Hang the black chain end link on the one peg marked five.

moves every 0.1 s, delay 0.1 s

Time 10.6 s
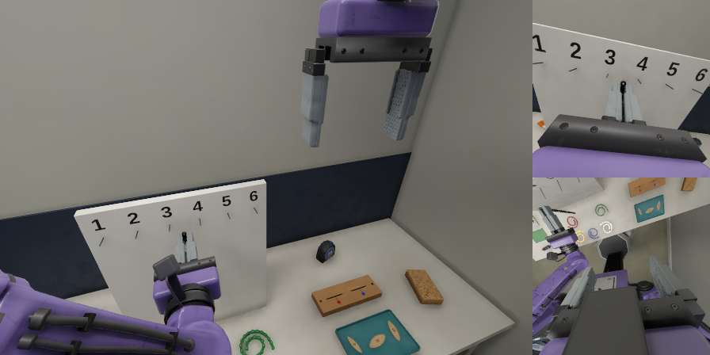C530 R525527318500600500598500520094e576516267 L466587342469499595595500531007e442521258

L540500513e518513516
L534500511e511513516
L525499508e507511513
L517499506
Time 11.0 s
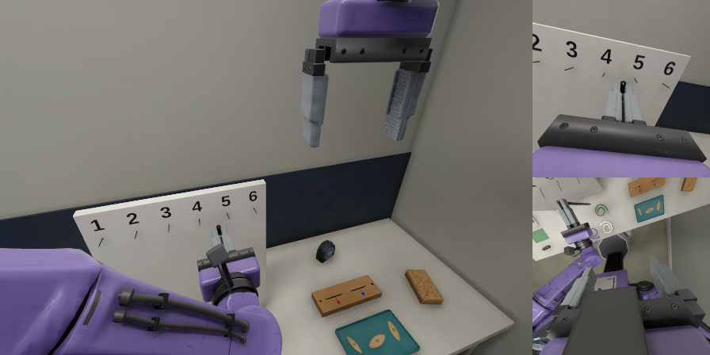C530 R525527318500600500598500520094e576516267 L478587346469500595595500531007e448526263

L509500503
hold
hold
hold
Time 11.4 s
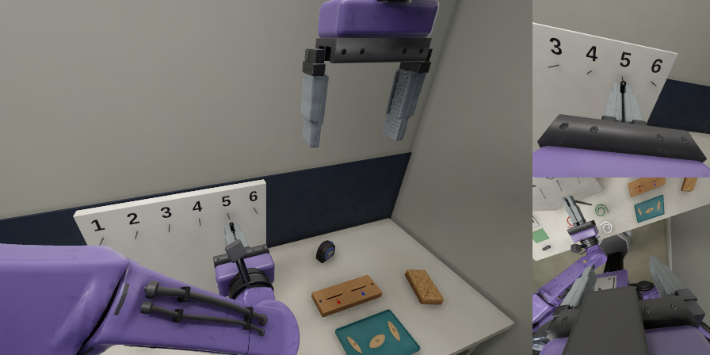C530 R525528318500600500598500520094e576516267 L482587347469499595595500531007e449527264

L500499500
hold
hold
hold
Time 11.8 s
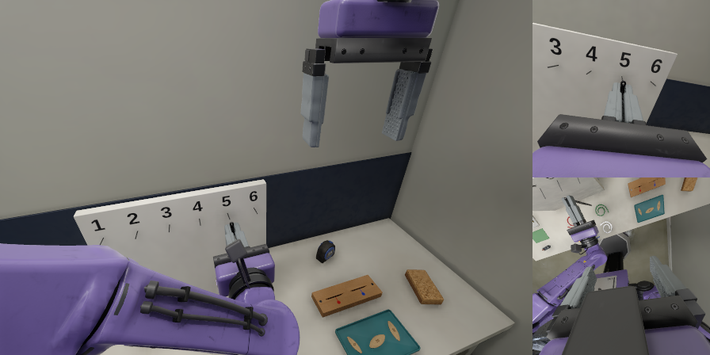C530 R525528318500600500598500520094e576516267 L482587347469499595595500531007e449527264

hold
hold
hold
hold
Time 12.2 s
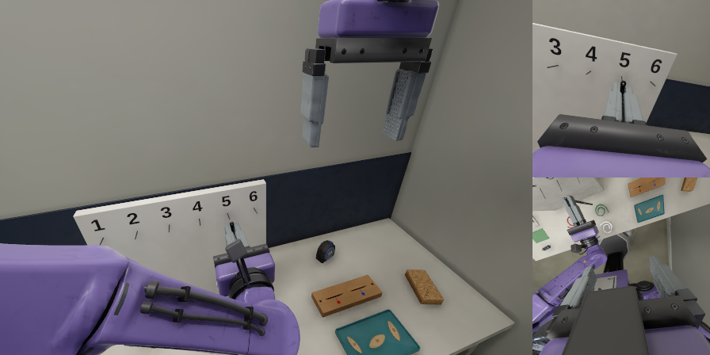C530 R525528318500600500598500520094e576516267 L482587347469499595595500531007e449527264

hold
hold
hold
hold
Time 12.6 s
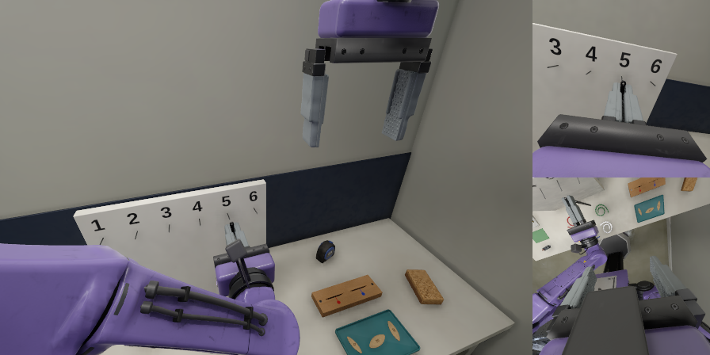C530 R525528318500600500598500520094e576516267 L482587347469499595595500531007e449527264

hold
hold
L499500500
L499501502
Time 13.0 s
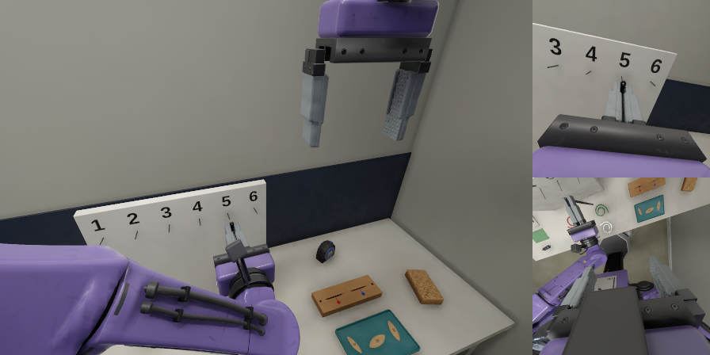C530 R525528318500600500598500520094e576516267 L482587347469499595595500531007e449527264

L498501504
L498501505
L497501505
L497501505
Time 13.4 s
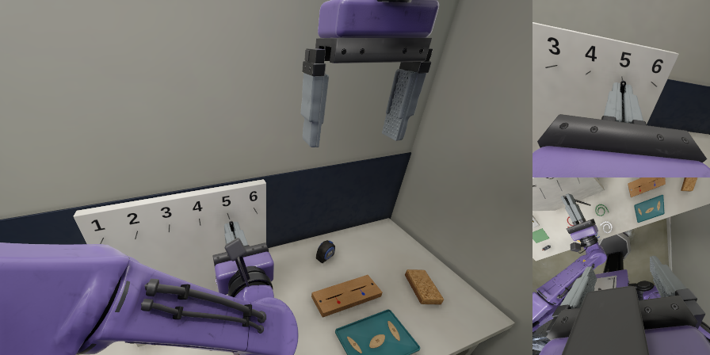C530 R525528318500600500598500520094e576516267 L481588349469499595595500531007e449527265

L498501505
L498501505
L498501505
L498500506
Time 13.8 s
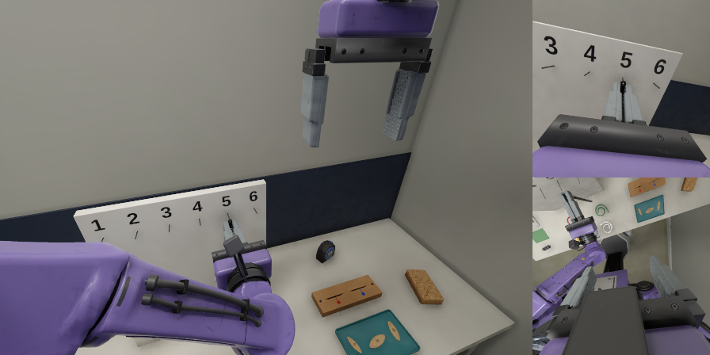C530 R525528318500600500598500520094e576516267 L480588351469499595595500531007e448528266

L499500506
L498500505
L498501505
L498501505
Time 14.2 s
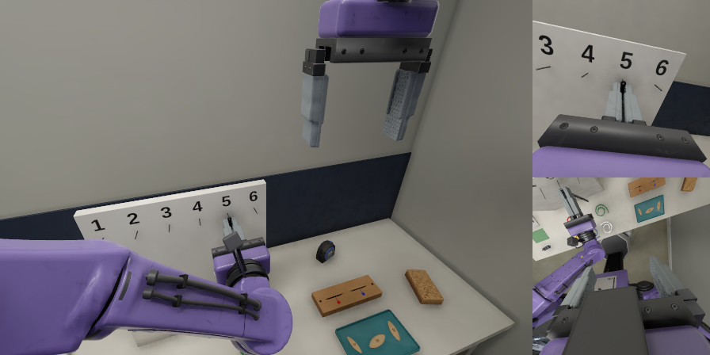C530 R525528318500600500598500520094e576516267 L480588353469499595595500531007e448529267

L498501505
L498500505
L498500504
hold
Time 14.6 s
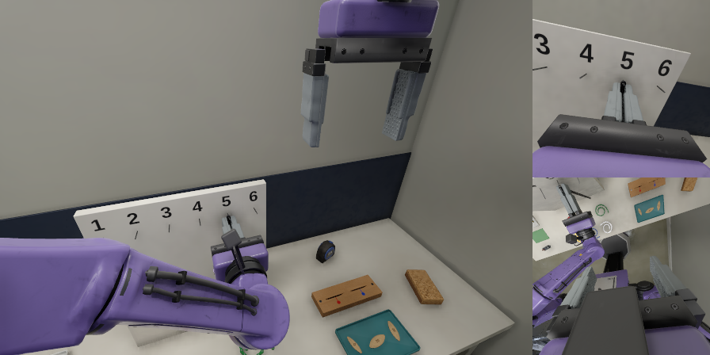C530 R525528318500600500598500520094e576516267 L479588355469499595595500531007e447530268

hold
hold
hold
hold
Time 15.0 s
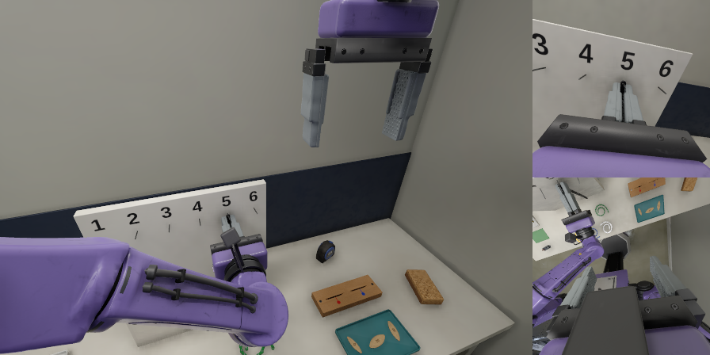C530 R525528318500600500598500520094e576516267 L479589355469499595595500531007e447530268

hold
hold
hold
hold
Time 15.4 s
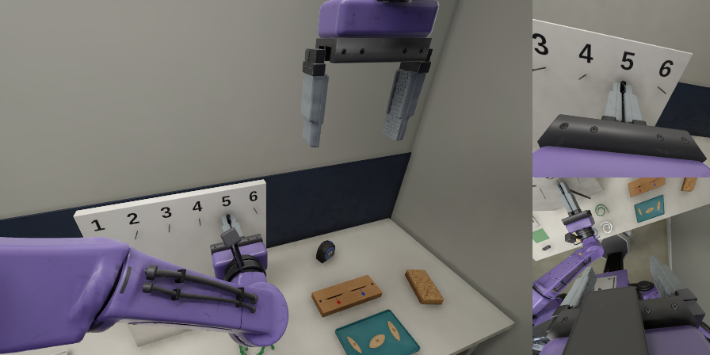C530 R525528318500600500598500520094e576516267 L479589355469499595595500531007e447530268

hold
hold
hold
hold
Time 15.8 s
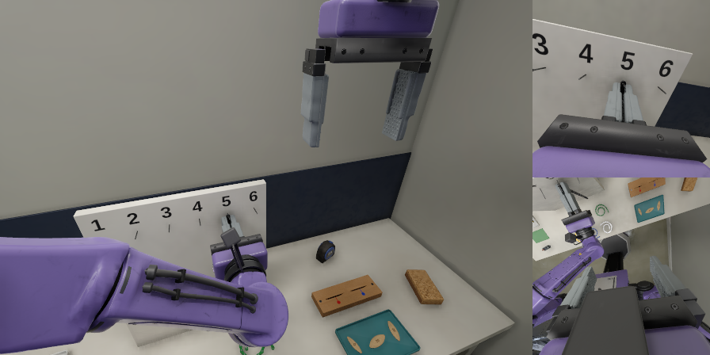C530 R525528318500600500598500520094e576516267 L479589355469499595595500531007e447530268

hold
hold
hold
hold
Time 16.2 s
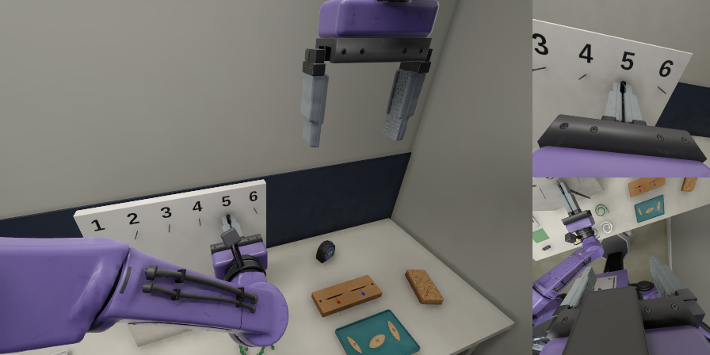C530 R525528318500600500598500520094e576516267 L479589355469499595595500531007e447530268

hold
hold
hold
hold
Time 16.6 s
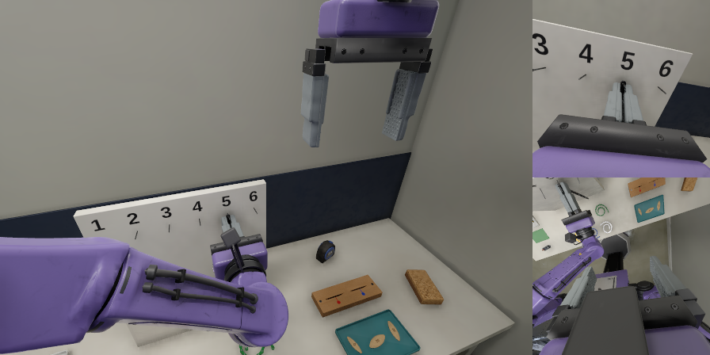C530 R525528318500600500598500520094e576516267 L479589355469499595595500531007e447530268

hold
hold
hold
hold
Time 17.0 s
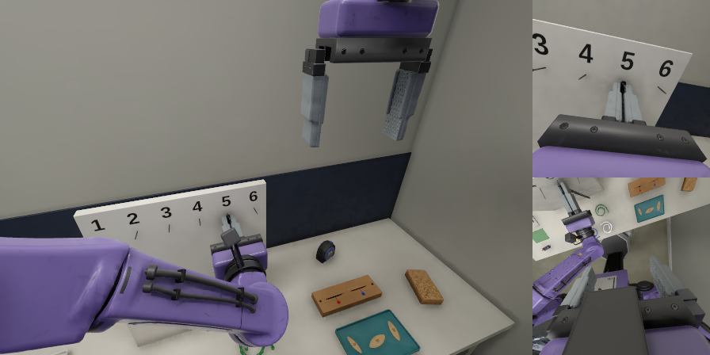C530 R525528318500600500598500520094e576516267 L479589355469499595595500531007e447530268

hold
L500500500500499500517
hold
hold
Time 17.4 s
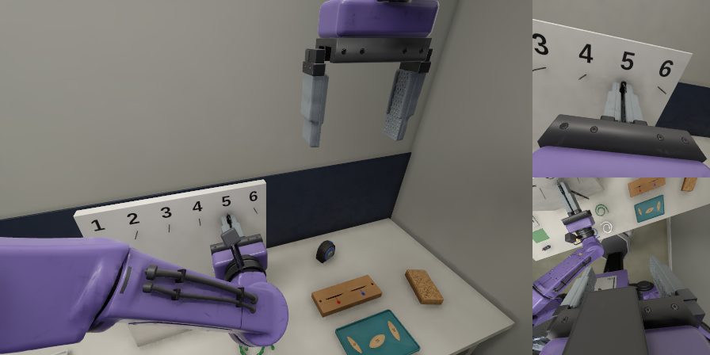C530 R525528318500600500598500520094e576516267 L479589355468499595595500532024e447530268

hold
hold
L502500493
L505500485
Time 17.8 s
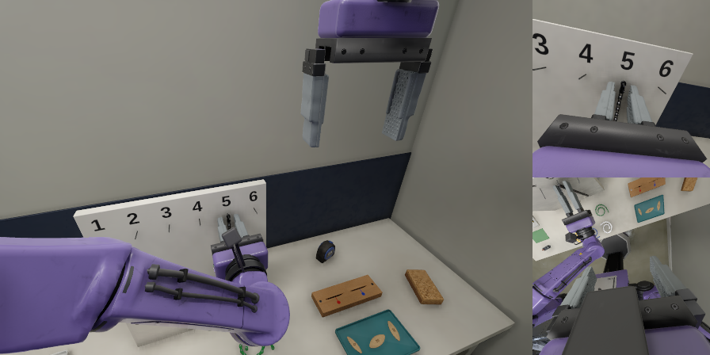C530 R525528318500600500598500520094e576516267 L479589355468499595595500532024e447530268

L509499474
L512499466
L512499465
L510500470e503496494
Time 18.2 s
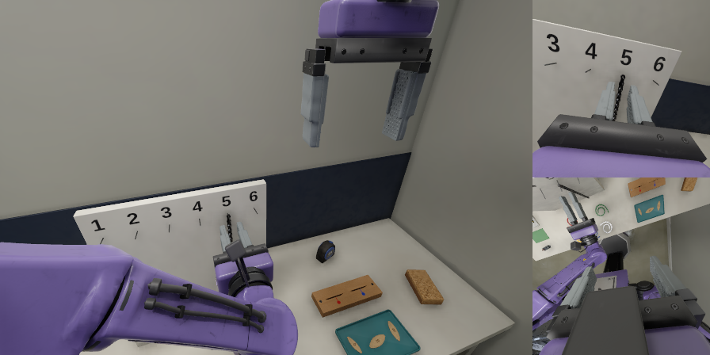C530 R525528318500600500598500520094e576516268 L483589343469500595595500531024e450527264

L506500481e499499499
Le498500501
hold
L499500501500500500500
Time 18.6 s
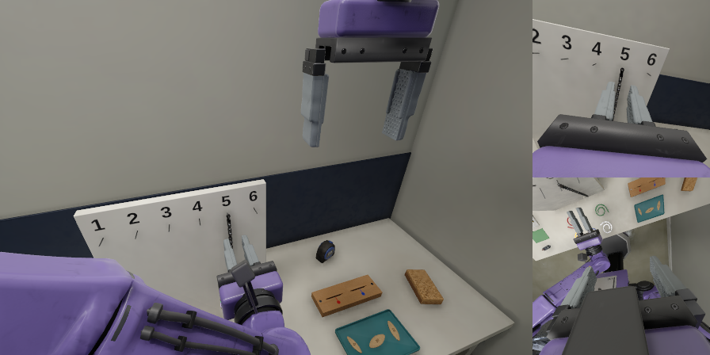C530 R525527318500600500598500520094e576516267 L484589338468500595595500532024e450526264

L500500500
hold
hold
hold
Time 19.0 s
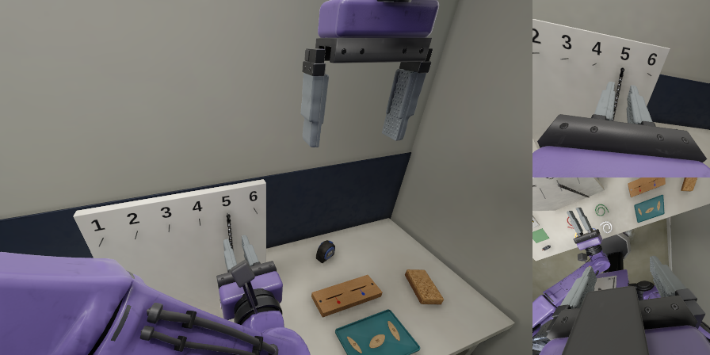C530 R525527318500600500598500520094e576516268 L484589338469500595595500531024e450526264

hold
hold
hold
hold
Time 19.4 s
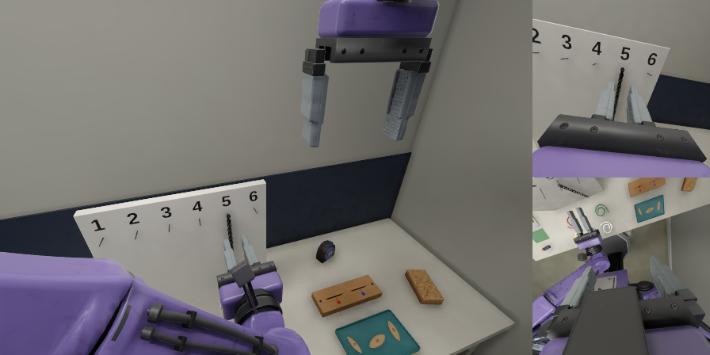C530 R525527318500600500598500520094e576516267 L484589338469500595595500532024e450526264

hold
hold
hold
hold
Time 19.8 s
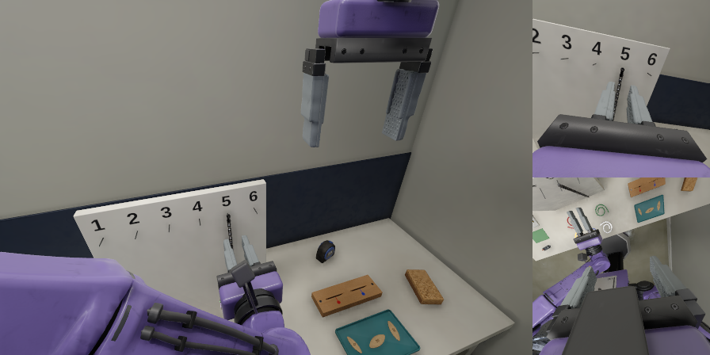C530 R525527318500600500598500520094e576516267 L484589338469500595595500531024e450526264

done
